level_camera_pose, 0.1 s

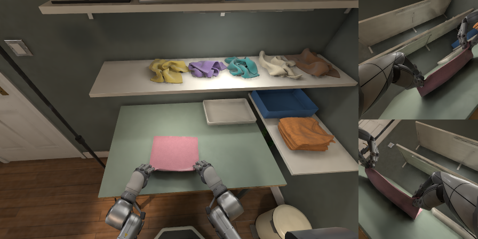R 89 760 328, -37 64 67, -31 -77 56, 0, tips 17 41 135, 25 56 136, 6 56 137, -11 51 131. L -143 758 311, 28 64 71, -23 77 -60, 0, tips 17 -42 136, 25 -57 136, 6 -55 137, -11 -52 132. Base. Camera 1624, 0 76 65, 100 0 0
R522690332463564567469423556000t500500500i500500500m500500500r500500500 L464690328528564571477577440000t500500500i500500500m500500500r500500500 B500500500

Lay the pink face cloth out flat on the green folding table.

R523694327463564567469423556000t502517494i497489496m499493496 L465693323528564571477577440000t502483494i498510496m500507497r500499500
